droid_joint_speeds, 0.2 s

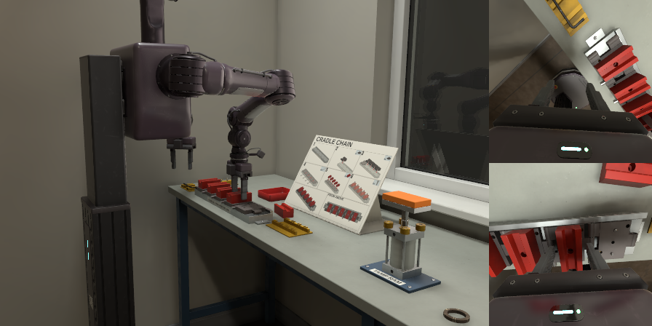R joints 86 0 -111 90 -69 -4 0, 380 59 67, -1 0 -100, -1 -100 0, 59. L joints 92 98 -109 132 -77 -11 -12, 282 369 130, 0 0 -100, 72 -70 0, 60. Torso joints 786. Base. Camera -405 -1378 471, 48 86 -17, 87 -49 0

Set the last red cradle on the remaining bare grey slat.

[0.13, 0.09, 0.15, 0.16, -0.13, 0.07, 0.13, 0.46, 0.00, 0.00, 0.00, 0.00, 0.00, 0.00, 0.00, 0.45, 0.000, 0.000, 0.000, 0.00]
